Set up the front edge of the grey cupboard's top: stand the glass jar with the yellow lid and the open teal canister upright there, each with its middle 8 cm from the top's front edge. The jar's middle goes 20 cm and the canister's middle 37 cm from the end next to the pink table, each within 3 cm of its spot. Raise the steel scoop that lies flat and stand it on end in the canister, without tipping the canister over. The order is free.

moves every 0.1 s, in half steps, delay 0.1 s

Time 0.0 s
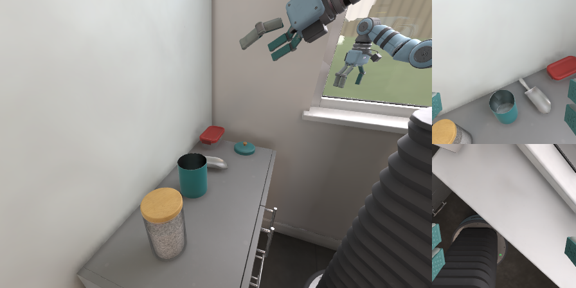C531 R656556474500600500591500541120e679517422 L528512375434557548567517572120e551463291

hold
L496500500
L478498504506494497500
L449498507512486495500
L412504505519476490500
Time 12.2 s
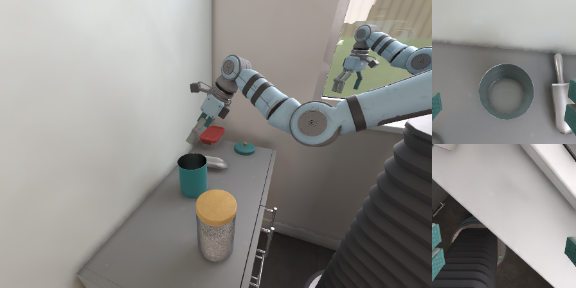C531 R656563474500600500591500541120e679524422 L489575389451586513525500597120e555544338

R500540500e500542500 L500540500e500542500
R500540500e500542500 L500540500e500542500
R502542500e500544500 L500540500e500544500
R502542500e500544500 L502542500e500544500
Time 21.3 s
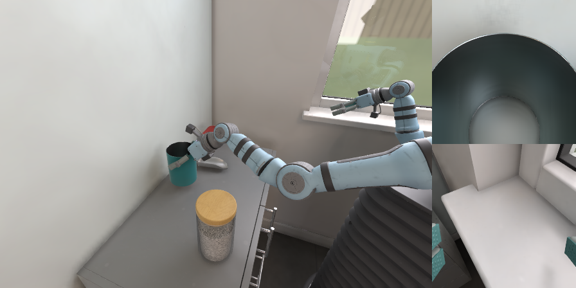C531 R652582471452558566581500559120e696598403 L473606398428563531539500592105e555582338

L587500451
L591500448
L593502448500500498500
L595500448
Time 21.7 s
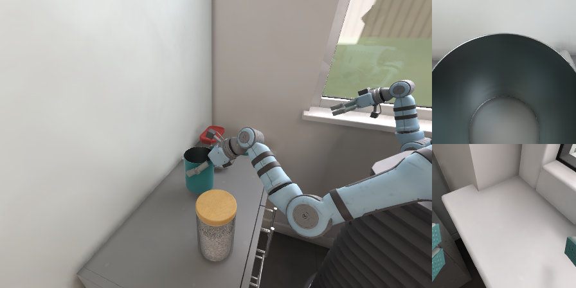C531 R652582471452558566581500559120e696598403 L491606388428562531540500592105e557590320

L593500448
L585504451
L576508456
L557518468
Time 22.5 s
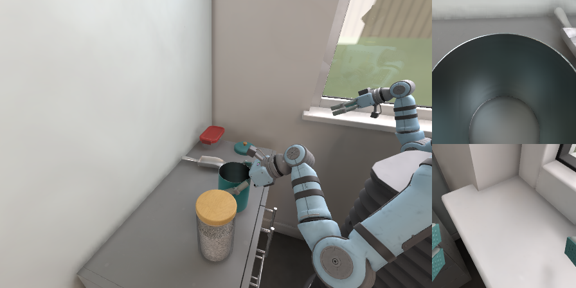C531 R652582471452558566581500559120e696598403 L518612373428563531540500592105e564594298

hold
hold
hold
hold
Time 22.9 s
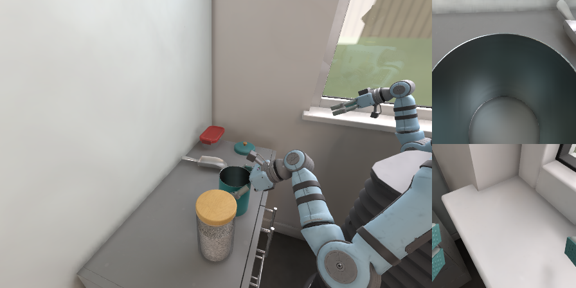C531 R652582471452558566581500559120e696598403 L519615372429563531540500592105e565596297

hold
L500500500500500500515
hold
hold
hold
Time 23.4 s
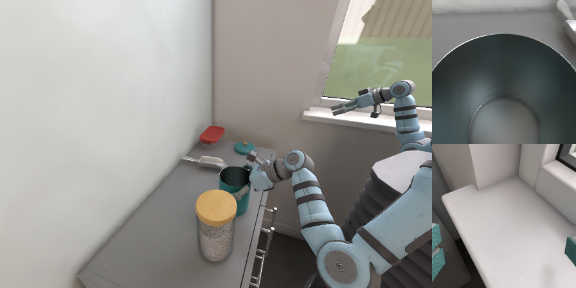C531 R652582471452558566581500559120e696598403 L519615372428563531540500592120e566596297

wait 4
L500500502
hold
hold
hold
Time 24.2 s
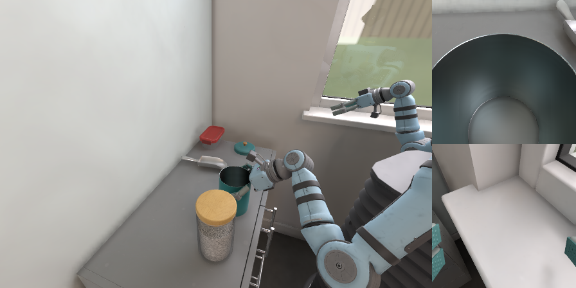C531 R652582471452558566581500559120e696598403 L519615373429563531540500592120e566596298

R496484496504500504500 L512480495
R491468493511498507500 L525456487
R491456489515498510500 L537436484
R491450487515500512500 L541426486500500500500
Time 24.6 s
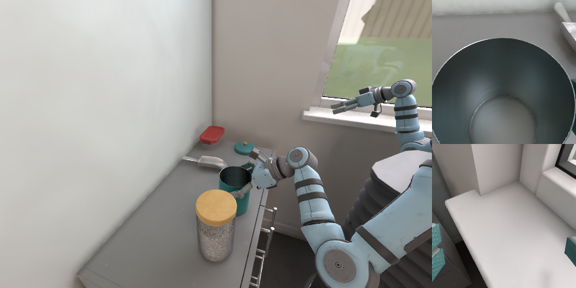C531 R651579471451555568581500559120e695598403 L521611372429563531540500592120e564595297

R493448487515500512500 L529426507504502502500
R493448487517500512500 L512434535506506503500
R493450487517498512500 L485456566508508503500
R493452487515498512500 L465482586510508503500
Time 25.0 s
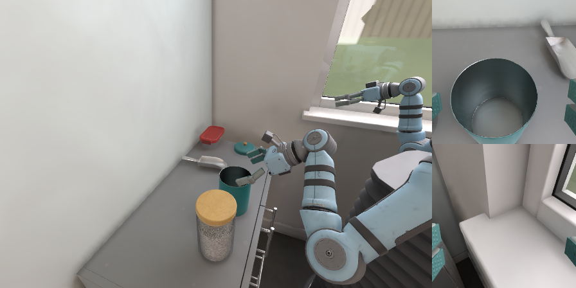C531 R650568468447542573581500559120e693598402 L527596373429561534542498591120e560593303

R495460487513500511500 L457494591
R497468488511500509500 L457496591502502498500
R499482494 L456496593499500494500
L458496593495498490500
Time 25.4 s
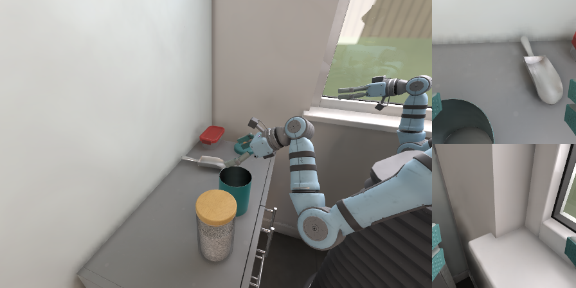C531 R649559465444531577581500559120e691598401 L519594391430560538545495589120e565597323

R502500500 L458496593493496489500
L458496593491496489500
L459496589491496489500
L461496585491494487500
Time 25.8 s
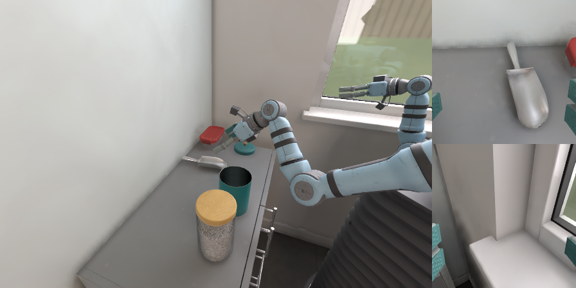C531 R649559464443530577580500559120e692598401 L509594410435569532541497591120e568590348

L469496572493496489500
L476494559495496492500
L487494532498500496500
L495496513
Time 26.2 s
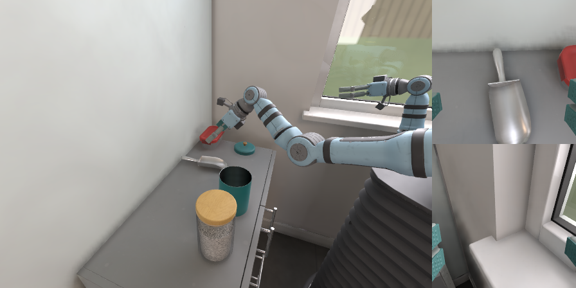C531 R649559465443530577580500559120e692598401 L502594426440576524537500593120e568571365

hold
L500498500502500502500
hold
hold
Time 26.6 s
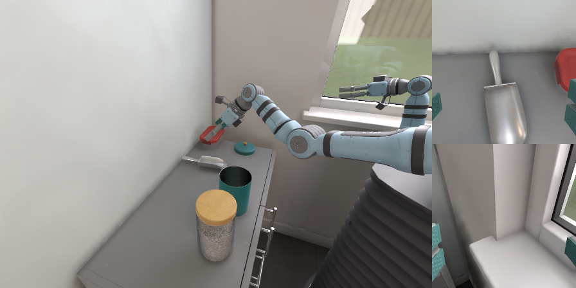C531 R649559464443530577580500560120e692598401 L502593427441577524538500593120e568569367

L500502500
R500508500e500508500 L500510500e500510500
R500524500e500524500 L500524498e500524500
R500540500e500540498 L500540498e500540500
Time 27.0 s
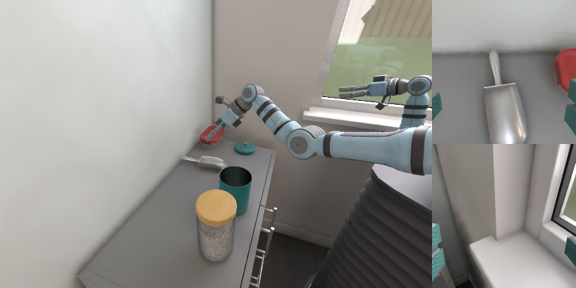C531 R649559464443530577580500560120e692598401 L502594427440576524538500593120e568569366

R500550500e501548494 L500550500e500546498
R500552500e503548492 L500550502e502546500
R500544500e502544498 L500544500e500542500
R500538500e500540502 L500538500e500540500
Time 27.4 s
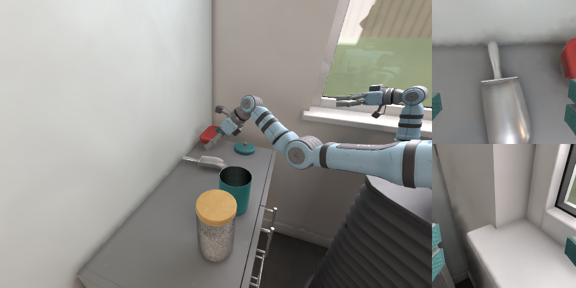C531 R649569465443530577580500559120e692608400 L502604427440577524538500593120e568578366

R500540498e500540500 L500538500e500540500
R500542498e500542500 L500540500e500542500
R500534500e497538506 L500534500e500540502
R500520500e495526513 L500522500e498530502
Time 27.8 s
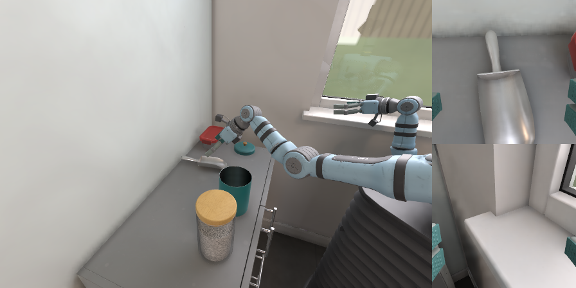C531 R649578464443530577580500560120e692617400 L501612427440576524538500593120e568587366

hold
hold
L502498498
hold
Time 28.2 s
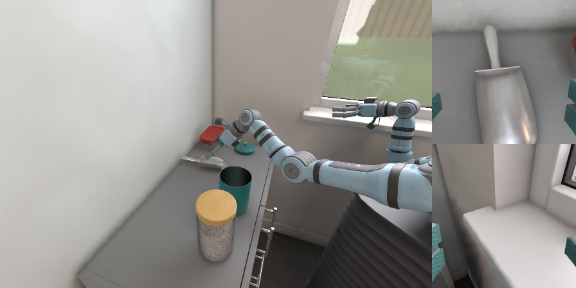C531 R649580464443530577580500560120e691620402 L501615428440576525538500593120e568591367

R500502500
L500502500500500500460
L502502502500500500460
L502500502500500500460
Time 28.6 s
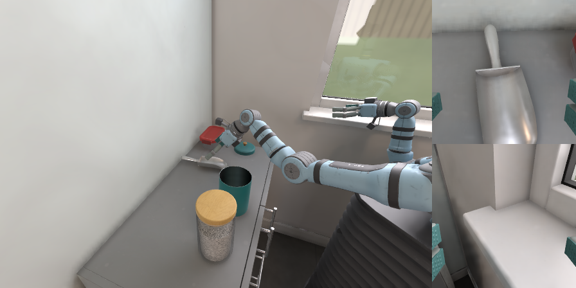C531 R649581464443530577580500560120e691620401 L502615427440577524538500593117e568591366

L504500502500498500460
L504500500500498500460
L504502500500500500460
L502500500500500500460
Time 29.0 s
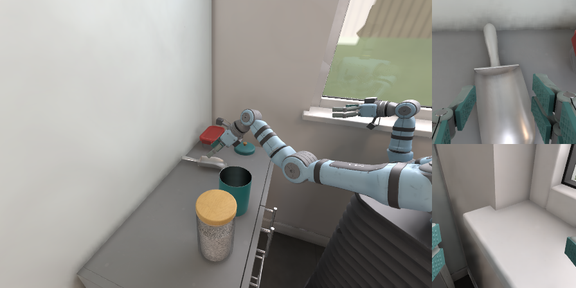C531 R649581464443530577580500560120e691620401 L502615428440576524537500593053e568591367

L502500502500500500477
L502508502
L498526502
L496542500
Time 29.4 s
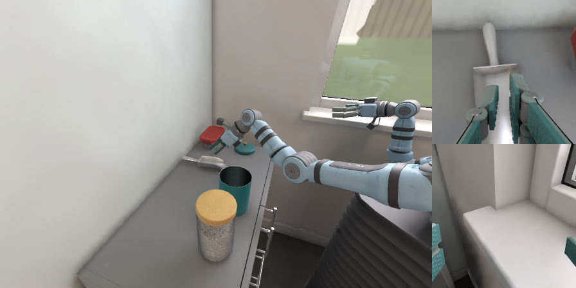C531 R649581464443530577580500560120e691620401 L503616428440577524537500593011e569591367

L494550501
L494550501500500500500
L496540502
L498526502
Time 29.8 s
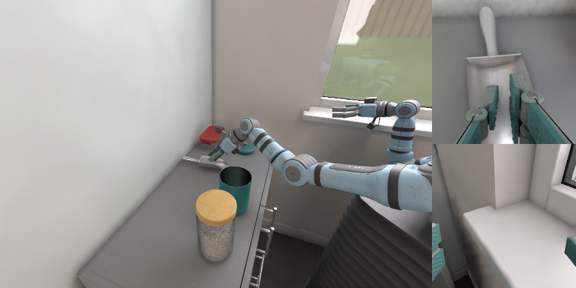C531 R649581464443530577580500560120e691620401 L502626428440577524537500593011e569593366

hold
hold
hold
R500500500
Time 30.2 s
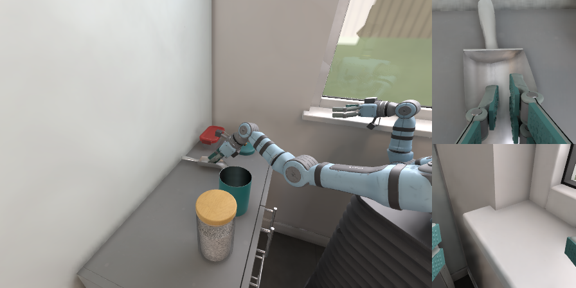C531 R649581464443530577580500560120e691620401 L501629429440577524537500593011e569594366

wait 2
L500504500
L504504496
L513504489
L522504482
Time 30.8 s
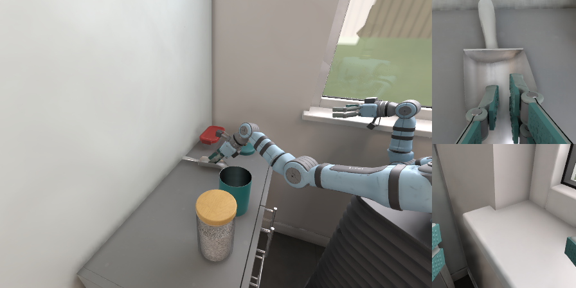C531 R649581464443530577580500560120e692620401 L502629428440576524537500593011e570595366

L532504477
L539504472
L545504465
L550504462
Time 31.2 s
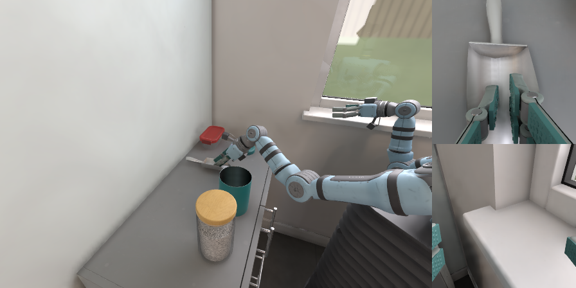C531 R649581464443530577580500560120e692620401 L509629423440576525537499593011e572604361

L554506460
L552506462
L547504465
L539504470
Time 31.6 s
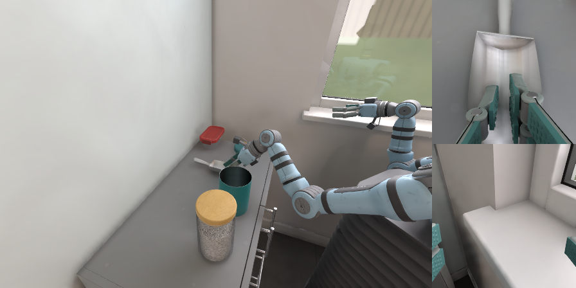C531 R649581464443530577580500560120e692620401 L520629415440576525538499593011e577614354

L533504474
L524504483
L513504493
hold
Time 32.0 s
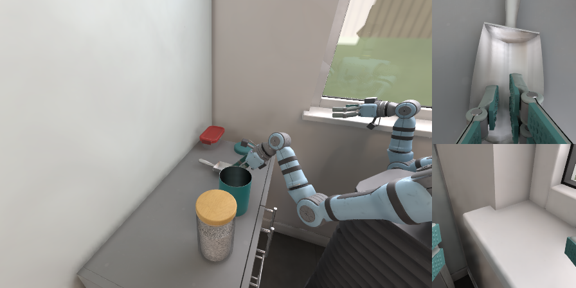C531 R649581464443530577580500560120e692620401 L526629410440576525537499593011e581619351

hold
hold
L500480498
L500458498
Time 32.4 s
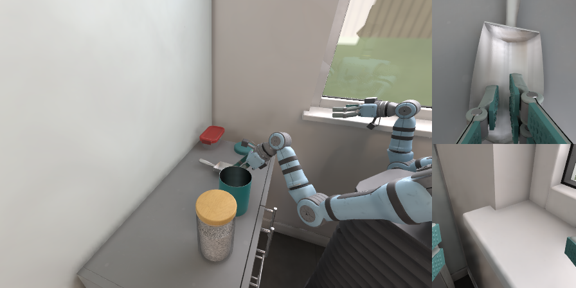C531 R649581464443530577580500560120e692620401 L526629410440577524537500593011e581619351

L500442500
L500446500
L500466500
hold
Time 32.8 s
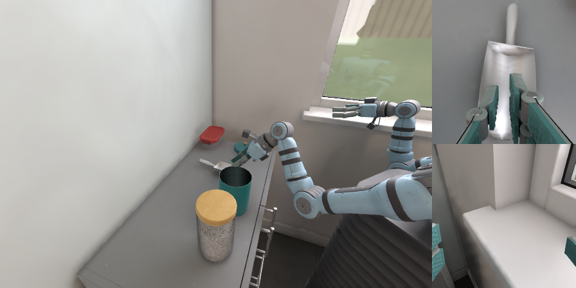C531 R649581464443530577580500559120e692620401 L526618410440577524537500593011e579615355

hold
L500500500
L496498500500498500540
L476496505500494498540
L452496507497490494540
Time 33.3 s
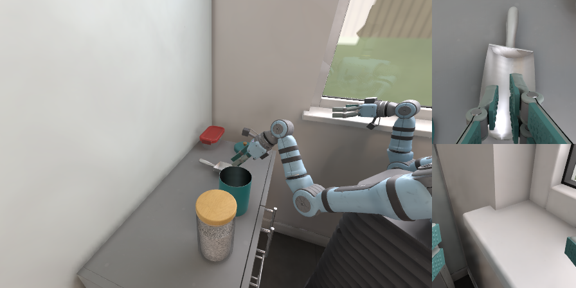C531 R649581464443530577580500560120e692620401 L526617410440577524537500593014e578614356

L435494509497486492540
L427492510499484492540
L425490512499484492540
L425490512499486492538
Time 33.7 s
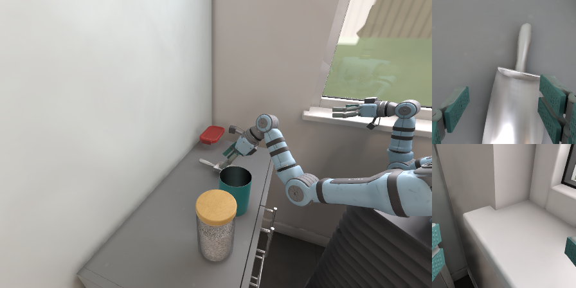C531 R649581464443530577580500560120e692620401 L513617412443580516527500596082e570604359

L431490509499486494500
L443492508500488496500
L464494506502494498500
hold
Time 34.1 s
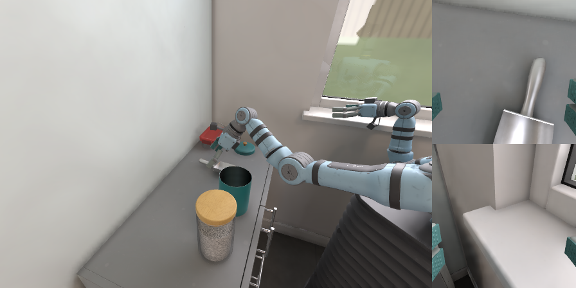C531 R649581464443530577580500559120e692620401 L499615414446584508517501599120e564588365

hold
L500498500500500502500
hold
hold
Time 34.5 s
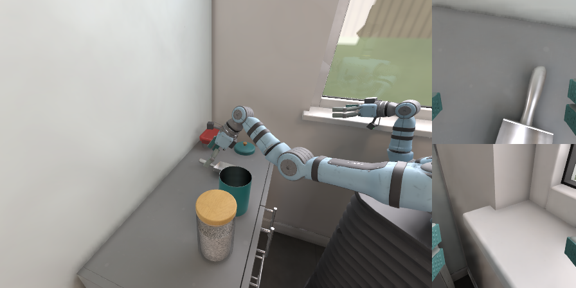C531 R649581464443530577580500560120e692620401 L497615414446584509516500599120e563586365

L497500508506508499500
L492502515514516499500
L486502522520522498500
L482502524522526500500
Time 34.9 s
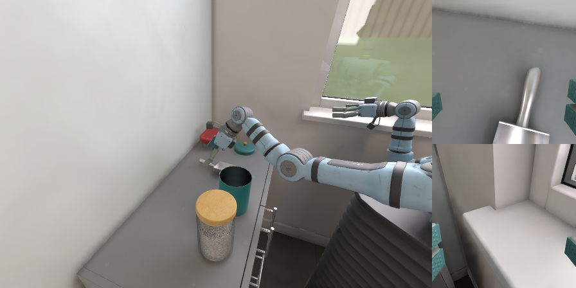C531 R649581465443530577580500560120e692620401 L497615416447584515521496598120e562587363

L483502526522526500500
L483500526524526499500
L486500522520524500500
L490500517516520500500
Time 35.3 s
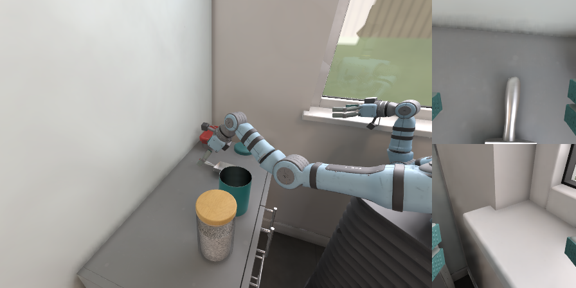C531 R649581464443530577580500560120e692620401 L493616422453580537539481590120e558589358

L493498511510512499500
L496498502506504499500
hold
hold
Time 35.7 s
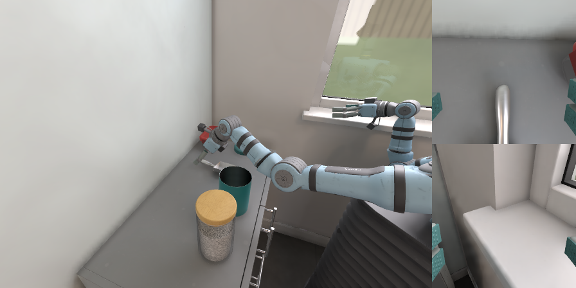C531 R649581464443530577580500560120e692620401 L491615424457577547547474585120e556589355

L500524504500500500460
L499546508498500500460
L499554512498498500460
L501550512500498500460
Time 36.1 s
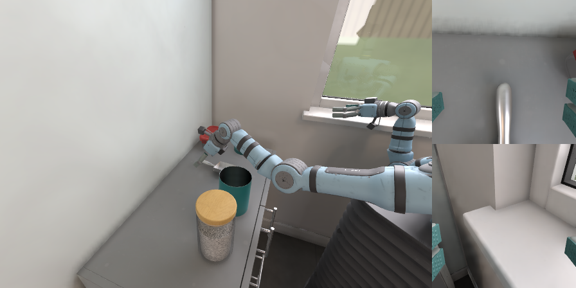C531 R649581464443530577580500560120e692620401 L491620425457577547547474585112e557590356

L503542512500500500460
L503532510500500500469
L500518504
L500506500
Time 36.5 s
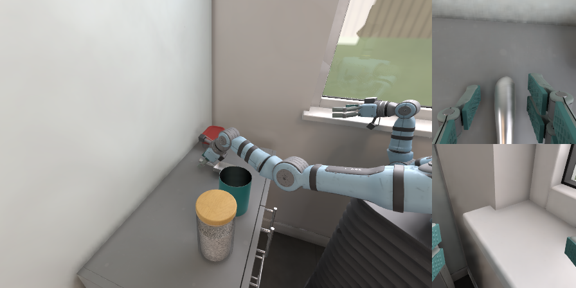C531 R649581464443530577580500560120e692620401 L492629427457577547546475585044e559590358

hold
hold
L500500500500500500460
L500500500500500500460
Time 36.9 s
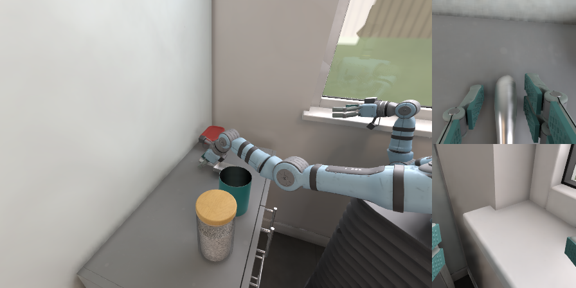C531 R649581464443530577580500560120e692620401 L491630427456577547546475585041e559590358

L502498500500500500464
hold
hold
L500500500
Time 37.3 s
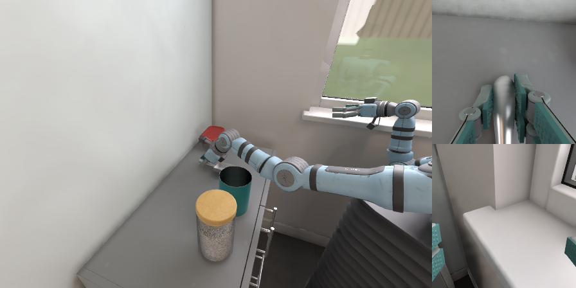C531 R649581464443530577580500560120e692620401 L492630427456577547546475585021e559590358

hold
hold
L500480500503500506500
L502458498507500511500
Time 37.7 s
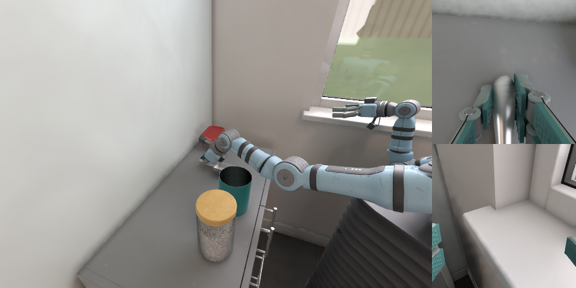C531 R649581464443530577580500560120e692620401 L492630427456577547546475585021e559590358

L504446496508502515500
L504448498508502515500
L502466500
L502488500
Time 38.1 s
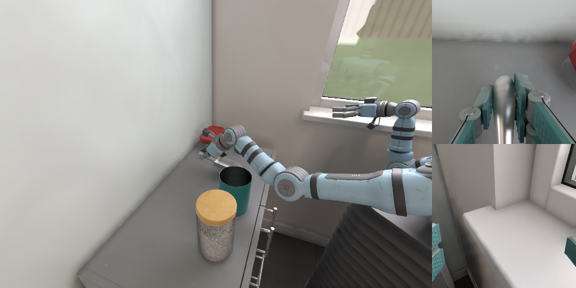C531 R649581464443530577580500560120e692620401 L492619427449569551549475583021e559596354

hold
hold
L501470492505498510500
L504436483508496521500
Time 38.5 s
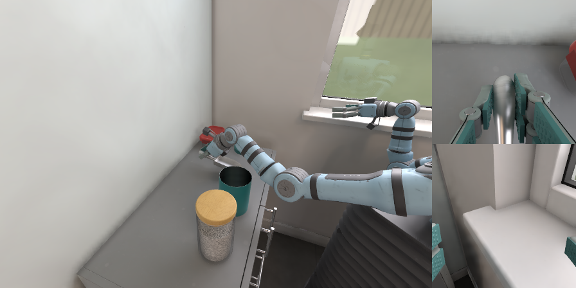C531 R649581465443530577580500560120e692620401 L492619427448569551549475583021e559596354

L509414475509494531500
L511404471512494535500
L513400470514492535500
L517400468514492537500
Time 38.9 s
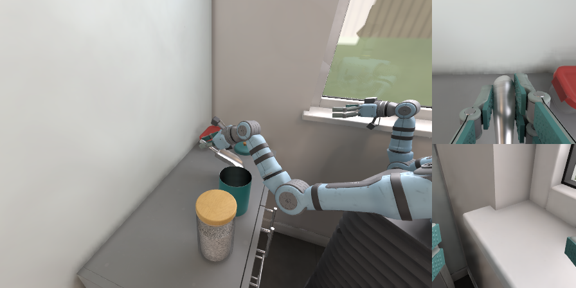C531 R649581464443530577580500560120e692620401 L494600421433551554551480583021e560603348

L521406468512492537500
L527406467512492537500
L531404467514492539500
L532412464514492537500
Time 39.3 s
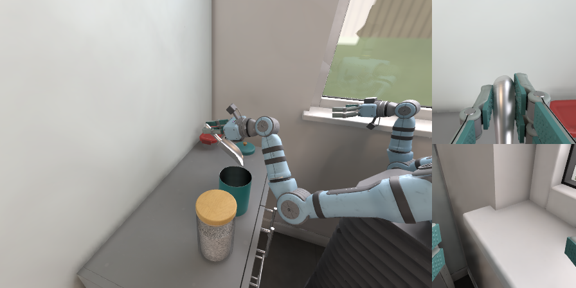C531 R649581464443530577580500560120e692620401 L499581415420527554552485584021e561607344

L536416460514492539500
L536422458514492539500
L537430454512492537500
L537436448512492537500
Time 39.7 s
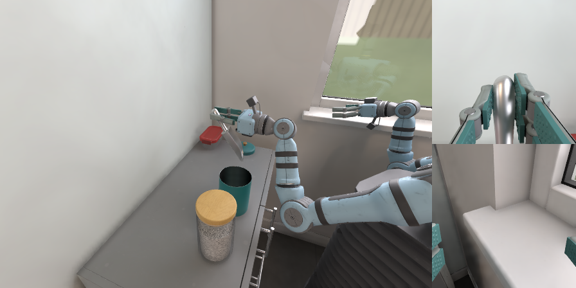C531 R649581464443530577580500560120e692620401 L507564406414499551551491586021e563611341

L536444440512490539500
L535452434510490539500
L534462426510490539500
L530470422510490539500
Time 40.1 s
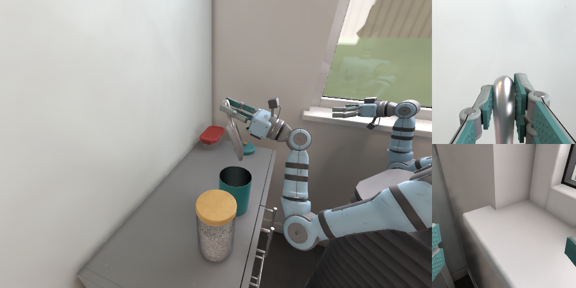C531 R649581465443530577580500560120e692620401 L515553393415472545547498588021e563616331

L530480418508488539500
L528486421508488535500
L525490431507490531500
L520492446507492525500
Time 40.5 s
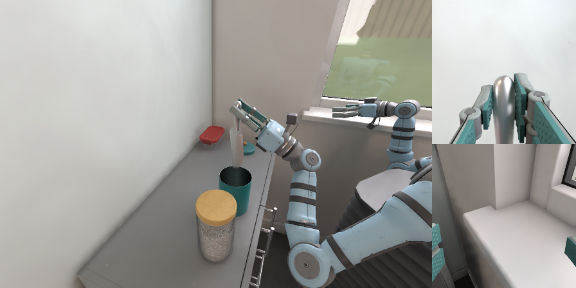C531 R649581464443530577580500560120e692620401 L521550377423449538542504591021e558613308

L511496469504494516500
hold
L500498498
hold
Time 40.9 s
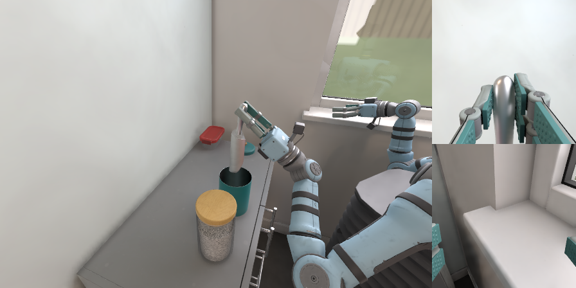C531 R649581464443530577580500560120e692620401 L523549371427441534538506592021e556608297

L500502500
L500524500
L500550500
L498572500
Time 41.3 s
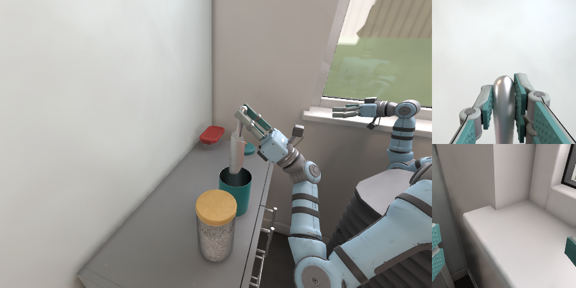C531 R649581464443530577580500560120e692620401 L523553371427441534538506592021e557609297

L496584500500502500500
L500590500
L504592500500500500500
L512582499500500502500
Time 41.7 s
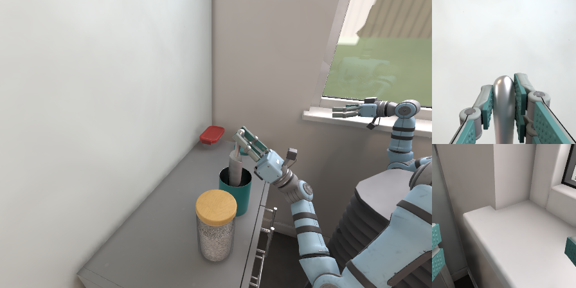C531 R649581464443530577580500560120e692620401 L523571371428440534539506592021e568619294

L520570498501500506500
L520556498501500506500
L518546498500500504500
L510534499
